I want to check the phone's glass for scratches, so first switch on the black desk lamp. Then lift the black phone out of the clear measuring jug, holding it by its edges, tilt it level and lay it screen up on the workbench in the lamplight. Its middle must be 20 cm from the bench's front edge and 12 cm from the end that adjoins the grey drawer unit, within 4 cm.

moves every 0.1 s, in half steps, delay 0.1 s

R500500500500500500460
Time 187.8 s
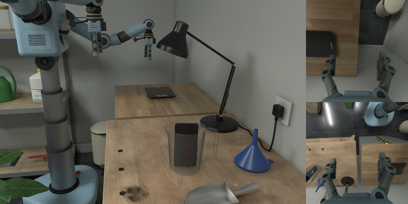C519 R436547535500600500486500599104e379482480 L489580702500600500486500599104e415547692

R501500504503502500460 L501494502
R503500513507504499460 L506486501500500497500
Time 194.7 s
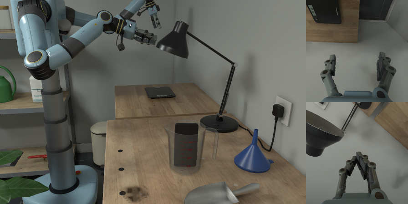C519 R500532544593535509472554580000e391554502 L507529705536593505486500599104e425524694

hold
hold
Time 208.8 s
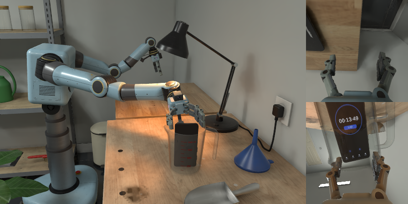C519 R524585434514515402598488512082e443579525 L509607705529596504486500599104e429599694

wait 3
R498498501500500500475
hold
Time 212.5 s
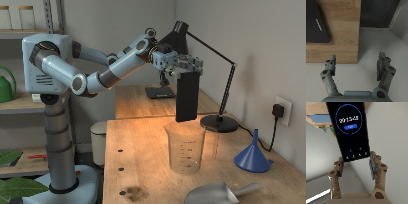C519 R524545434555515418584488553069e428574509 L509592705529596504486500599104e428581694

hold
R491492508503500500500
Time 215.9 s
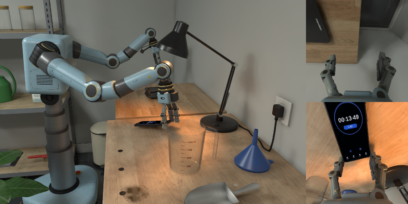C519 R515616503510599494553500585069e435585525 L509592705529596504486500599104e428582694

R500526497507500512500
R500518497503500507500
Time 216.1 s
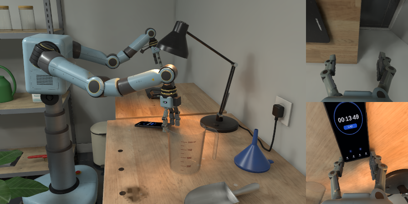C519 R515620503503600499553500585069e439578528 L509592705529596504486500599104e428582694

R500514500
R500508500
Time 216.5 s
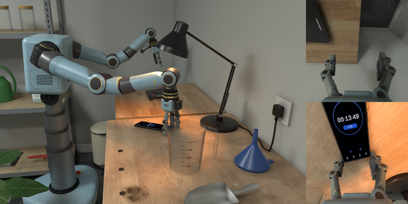C519 R515623503501600500553500585069e440577528 L509592705529596504486500599104e428582694

hold
R499500498500500500521
hold
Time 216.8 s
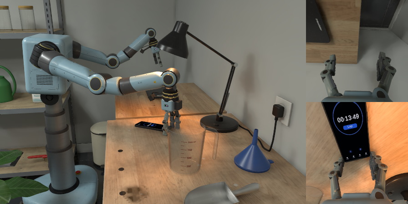C519 R515623503501600500553500585069e440577528 L509592705529596504486500599104e428581694

hold
R500498500
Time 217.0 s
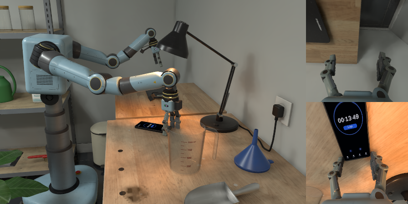C519 R515623503501600500552500585084e440577528 L509592705529596504486500599104e428581694

hold
hold
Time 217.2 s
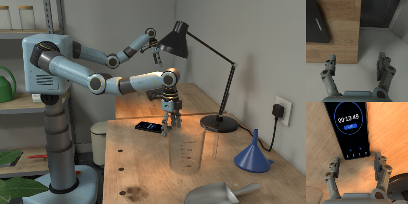C519 R515623503501600500553500585090e440577528 L509592705529596504486500599104e428581694

hold
R497492500499500498500
R496482501499498496514
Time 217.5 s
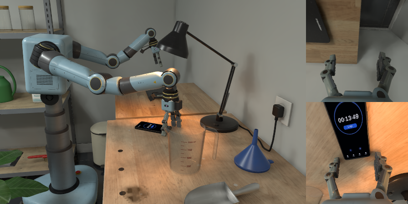C519 R515622503502600499552500585090e439577528 L509592705529596504486500599104e428581694

R487468503498494491500
R478456508497488487500
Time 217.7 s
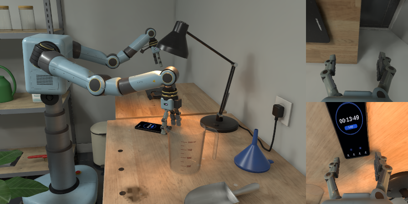C519 R514619503505600499551499586098e438581527 L509592705529596504486500599104e428581694

R463448512495482481500
R453446518496478475500
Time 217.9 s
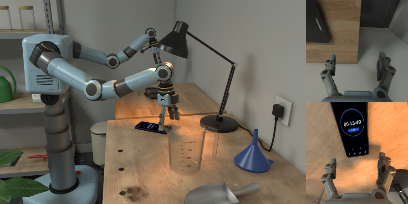C519 R512616503509600498547498588104e436584525 L509592705529596504486500599104e428581694

R442442521496476473500
R441438522496474473500
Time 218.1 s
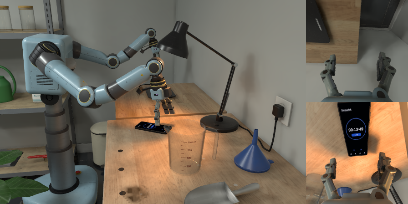C519 R506608506522598496538495592104e425592515 L509592705529596504486500599104e428581694

R439432523497474474500
R442430524500476474500
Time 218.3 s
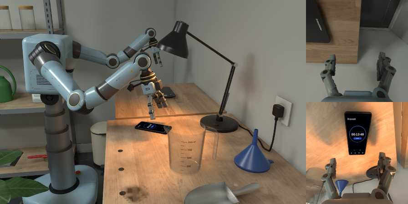C519 R501603507530595496531494595104e420593511 L509592705529596504486500599104e428581694

R453442518502480480500
R467460514503486487500
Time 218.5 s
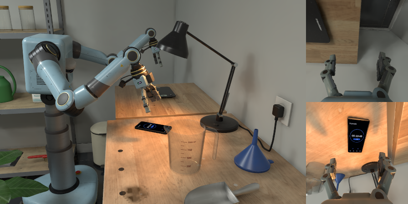C519 R495595510540592499522492597104e408589498 L509592705529596504486500599104e428581694

R485480507
hold
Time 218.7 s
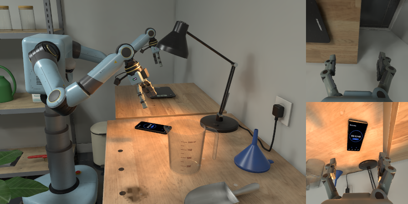C519 R493593511542591500519491598104e405586495 L509592705529596504486500599104e428581694

hold
hold
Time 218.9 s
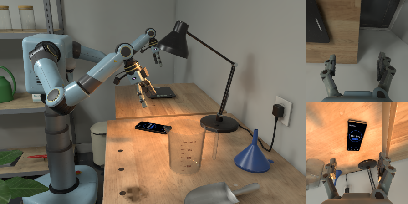C519 R493592511542591501519491598104e405586495 L509592706529596504486500599104e428581694

hold
hold
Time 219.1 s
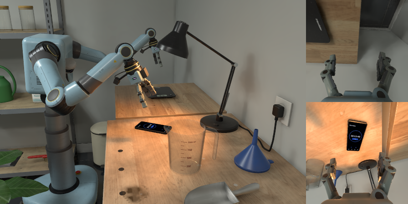C519 R493592511542591501519490598104e406586495 L509592705529596504486500599104e428582694

hold
hold
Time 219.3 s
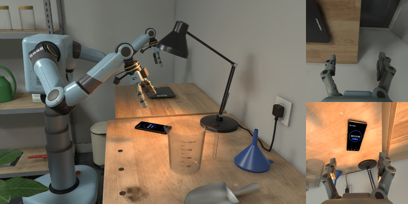C519 R493592511542591501519490598104e406586495 L509592705529596504486500599104e428582694

hold
hold
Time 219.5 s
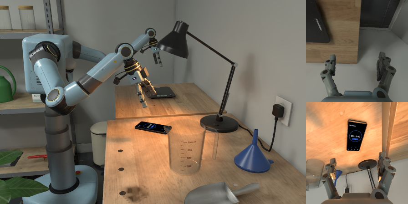C519 R493592511542591501519490598104e406586495 L509592705529596504486500599104e428582694

hold
hold
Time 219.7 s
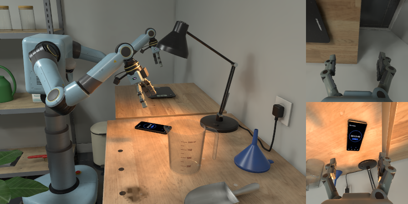C519 R493592511542591501519490598104e406586495 L509592705529596504486500599104e428582694

done
